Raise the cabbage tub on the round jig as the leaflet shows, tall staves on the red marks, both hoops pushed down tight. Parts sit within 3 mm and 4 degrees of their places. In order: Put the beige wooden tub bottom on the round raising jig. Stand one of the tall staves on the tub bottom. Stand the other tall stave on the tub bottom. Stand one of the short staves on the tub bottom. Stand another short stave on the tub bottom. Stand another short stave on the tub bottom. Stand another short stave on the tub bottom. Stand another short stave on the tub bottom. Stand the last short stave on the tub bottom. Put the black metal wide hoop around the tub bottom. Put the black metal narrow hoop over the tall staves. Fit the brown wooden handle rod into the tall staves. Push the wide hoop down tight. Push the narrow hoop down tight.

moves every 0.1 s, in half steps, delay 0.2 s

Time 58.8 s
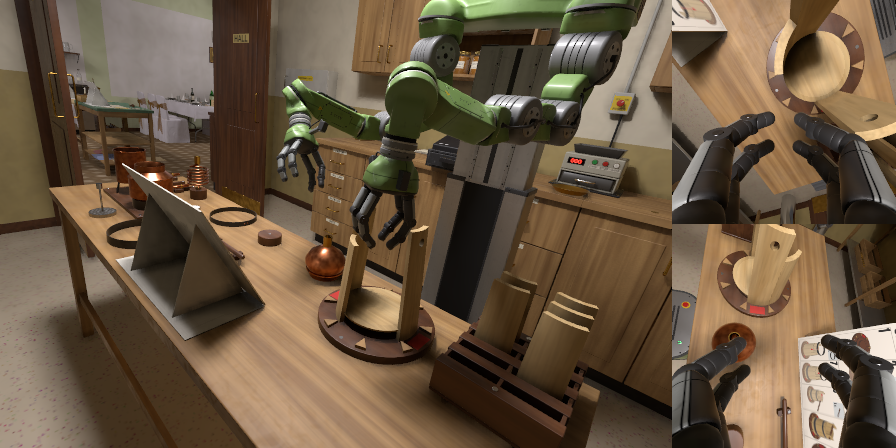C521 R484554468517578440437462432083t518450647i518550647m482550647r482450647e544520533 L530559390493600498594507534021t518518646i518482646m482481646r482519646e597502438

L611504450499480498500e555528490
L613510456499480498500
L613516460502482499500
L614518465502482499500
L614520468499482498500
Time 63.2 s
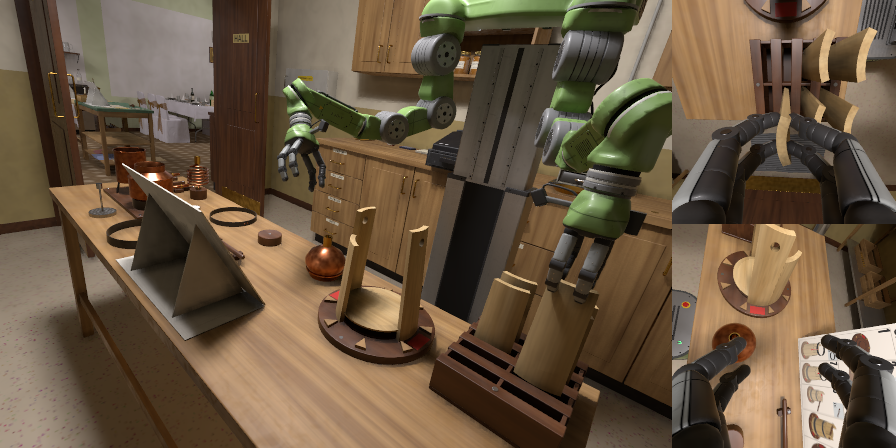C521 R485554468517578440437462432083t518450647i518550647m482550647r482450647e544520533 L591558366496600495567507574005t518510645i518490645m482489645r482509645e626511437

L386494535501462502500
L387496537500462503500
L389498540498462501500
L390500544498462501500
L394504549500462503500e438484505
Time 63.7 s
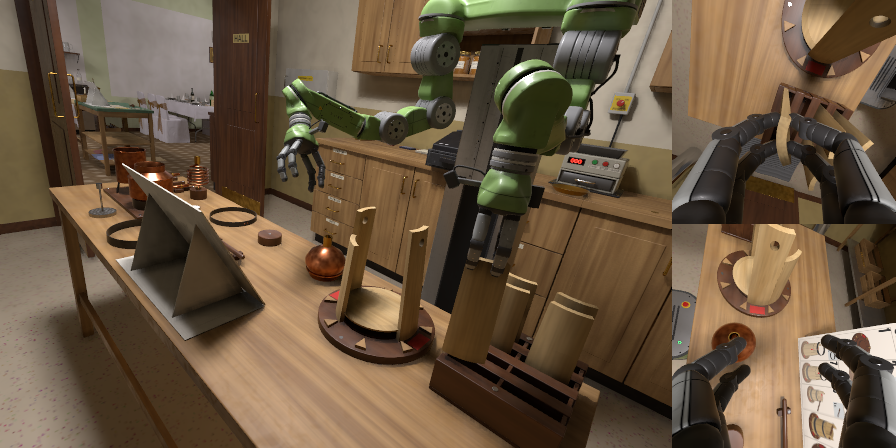C521 R484554468517578440437462432083t518450647i518550647m482550647r482450647e544520533 L560557375499600495536505593005t518510645i518490645m482489645r482509645e611504437

L398510558500464503500
L418520564500468503500
R503498500500500500500 L443528567500476503500
R504498502 L474534558500486503500
L499532541498494501500
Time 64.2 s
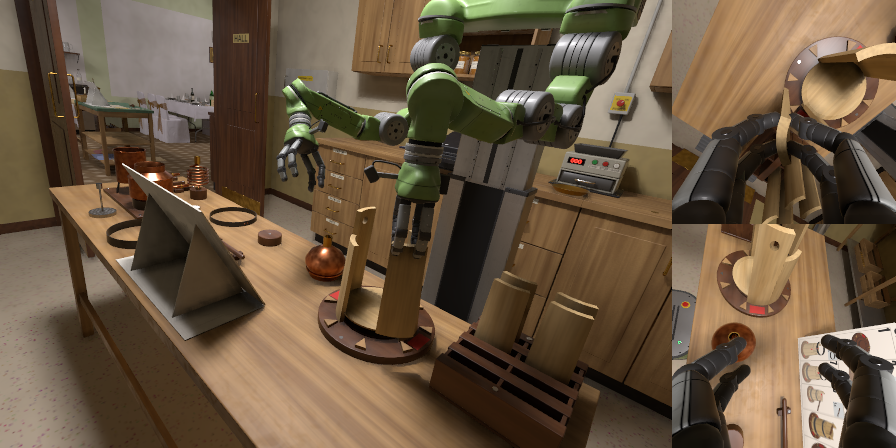C521 R484554468517578440436463433083t518450647i518550647m482550647r482450647e544521533 L535562391500600494506506600005t518510645i518490645m482489645r482509645e597500441

L510520523
L509508508
L504502499
hold
hold
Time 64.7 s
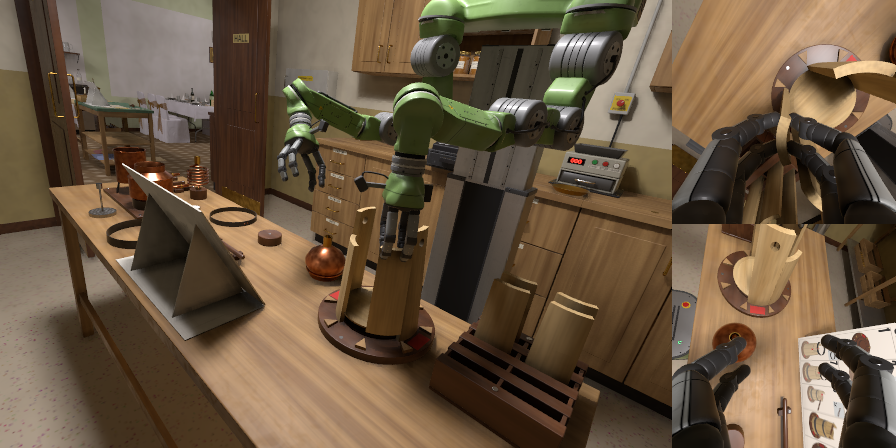C521 R484554468517578440436462433083t518450647i518550647m482550647r482450647e544521533 L535567397500600493503507600005t518510645i518490645m482489645r482509645e599504445

hold
Lr500458468
hold
hold
L506498501
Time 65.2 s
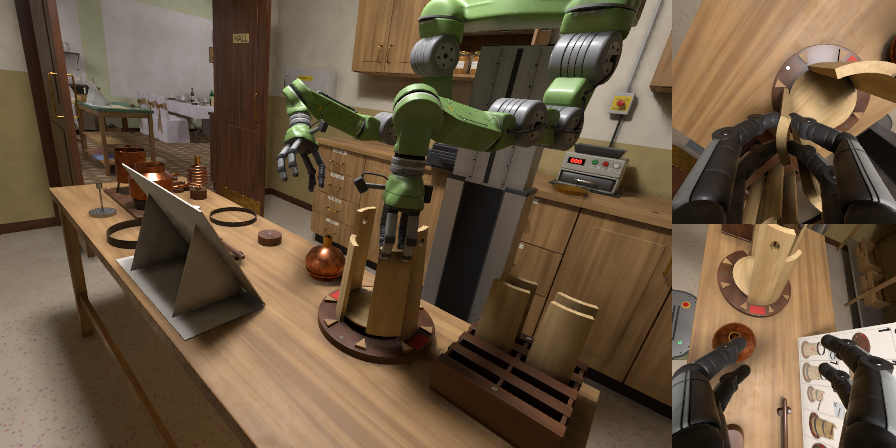C521 R484554468517578440436462433083t518450647i518550647m482550647r482450647e544521533 L534567397500600494503506600005t518510645i518490645m482489645r482509645e599504445

hold
hold
hold
L504504505498498501500
L506512508
L506512508498498501500
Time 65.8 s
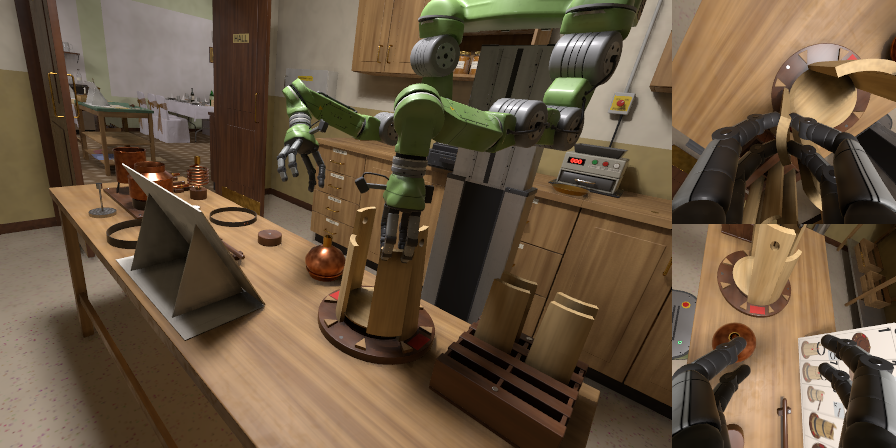C521 R484554468517578440436463433083t518450647i518550647m482550647r482450647e544521533 L535568397500600493503507600005t518510645i518490645m482489645r482509645e599505445

L505510506
L505506504
L504504502
hold
hold
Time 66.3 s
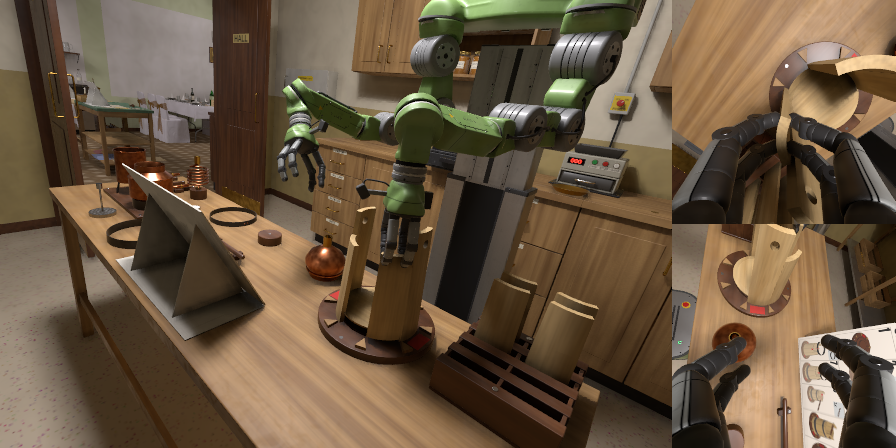C521 R484554468517578440436463433083t518450647i518550647m482550647r482450647e544521533 L536571398499600493502507600005t518510645i518490645m482489645r482509645e600507446

hold
Lt501470480i499543466r499459469
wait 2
L501500502
L500502500
L501506502
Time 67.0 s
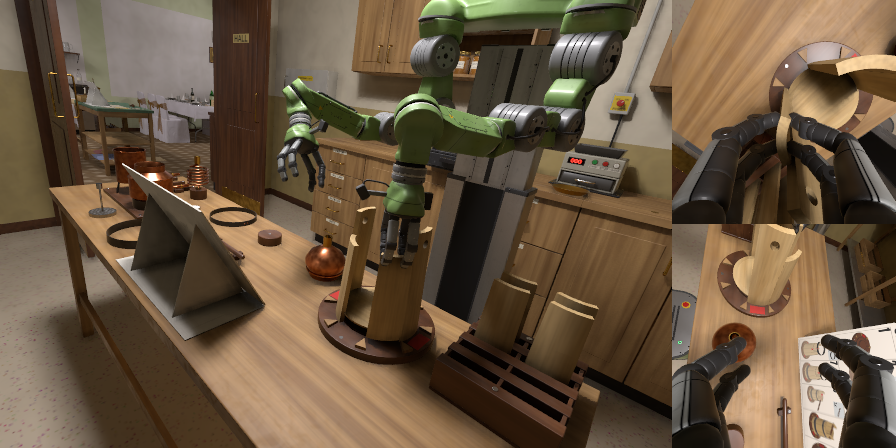C521 R484554468517578440436463433083t518450647i518550647m482550647r482450647e544521533 L536571398499600493502507600005t519510645i518489645m482489645r482510645e600507446

L501510502
L502508503
L502502503
L504498505
L504498505
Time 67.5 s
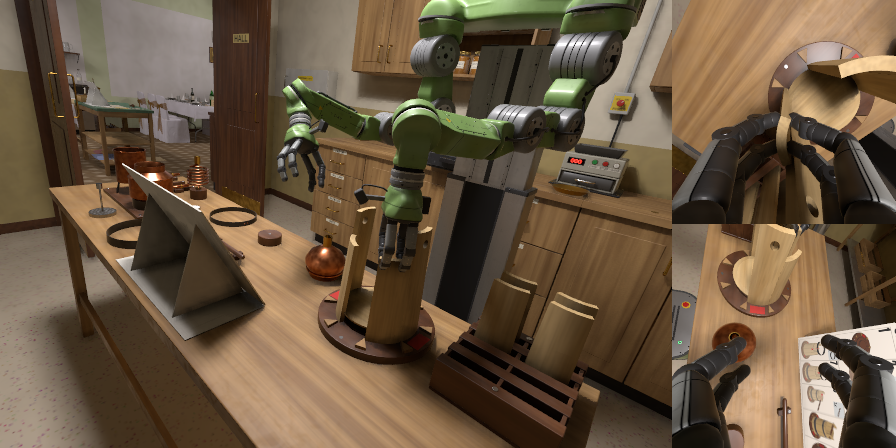C521 R484554468517578440436463433083t518450647i518550647m482550647r482450647e544521533 L535573398499600493502507600005t519510645i518489645m482489645r482510645e600507446

L502500503
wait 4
Lt500484491i500525486m500526486r500476487
Lt500500501i500501500m500501500r500499500
Lt500501500i500499500m500499500r500501500
Lt500501500i500499500m500499500r500501500
Lt500501499i500499499m500499499r500501499
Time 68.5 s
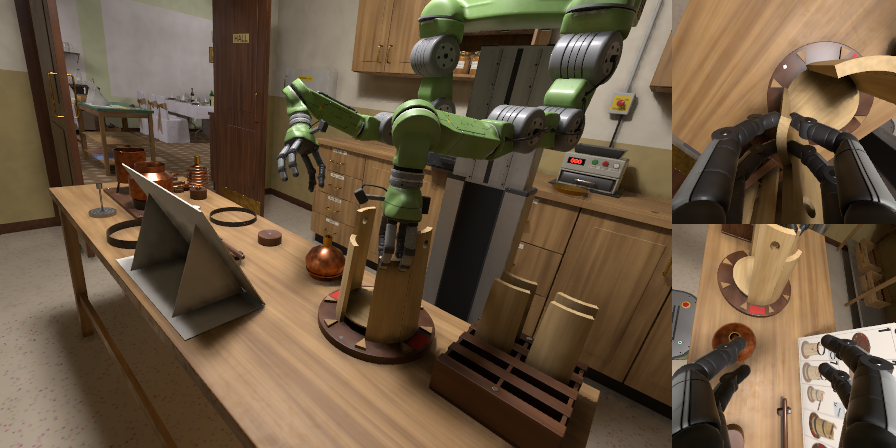C521 R484554468517578440436462433083t518450647i518550647m482550647r482450647e544521533 L535573399499600492502508600008t518512646i518488646m482487646r482512646e600507447

Lt500502500i500498500m500498500r500502500
Lt500503500i500498500m500498500r500502500
Li500498500m500498500r500502500
Li500498500m500498500r500503500
Lt500502501i500497501m500497501r500503501
Lt500502501r500503501
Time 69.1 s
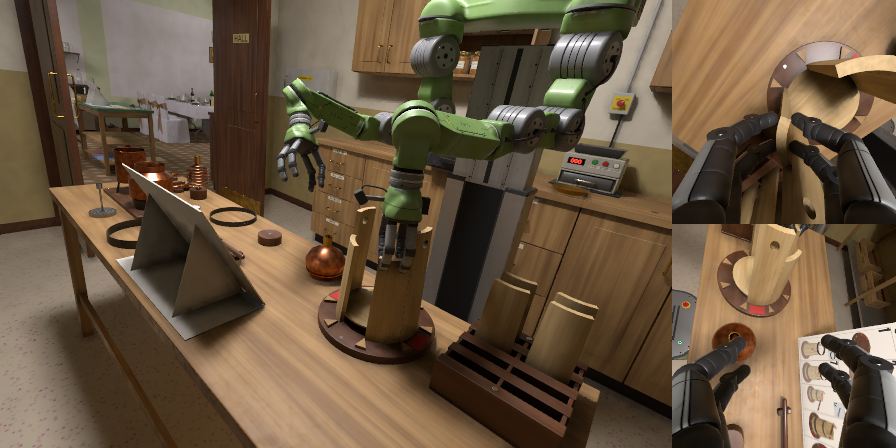C521 R484554468517578440436463433083t518450647i518550647m482550647r482450647e544521533 L535573399499600493502507600015t518515645i518485646m482485646r482514646e600508447

L503498498t500502501
L502498496i500499500m500499500r500502500
L502500496t500501500i500499500
L502488496r500501500
L503468498
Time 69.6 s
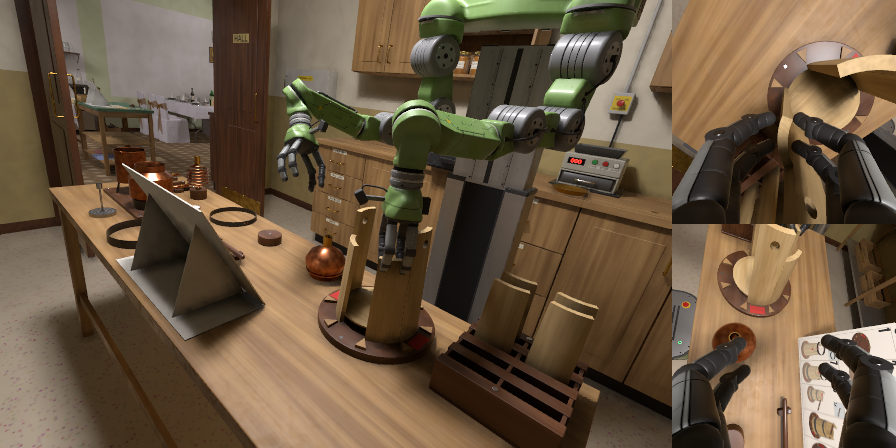C521 R484554468517578440436463433083t518450647i518550647m482550647r482450647e544521533 L535573399499600493502507600019t518518646i518482646m482482647r482518646e600507446

L498456491500488500500
L489460479500470500500
Re497498500 L495460454500464500500e475474464
Re499496498 L517460427503470500500e486482453
L552468427503494500500
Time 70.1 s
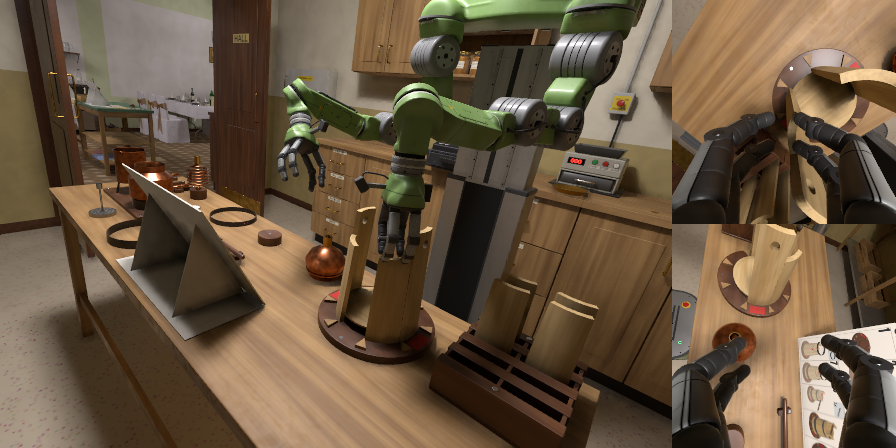C521 R484554468517578440436462433083t518450647i518550647m482550647r482450647e544521533 L534565394500600492487508599021t518518646i518482646m482482647r482518646e597501442

L592484452500528500500
L617500481500552500500
L621510503500560500500
L616518516502562499500
L611524520500564497500
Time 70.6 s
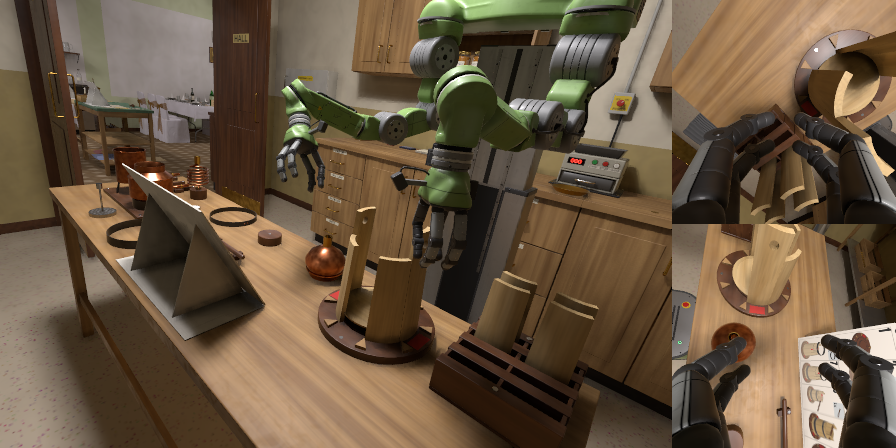C521 R484554468517578440436463432083t518450647i518550647m482550647r482450647e545520533 L554560381499600494505506600021t518518646i518482646m482482647r482518646e612508441

L607526521500562497500
L603528522500558497500
L587530518502550499500
L565534516502538499500
L539536511500522497500
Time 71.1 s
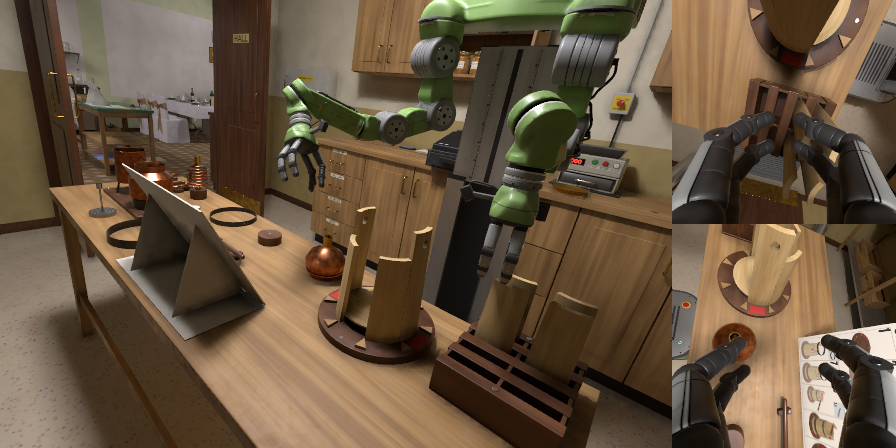C521 R484554468517578440436463432083t518450647i518550647m482550647r482450647e544520533 L583567387496600495557507582021t518518646i518482646m482482647r482518646e630518454

L516538505500508497500
L502528503
L501512502
hold
L501498502
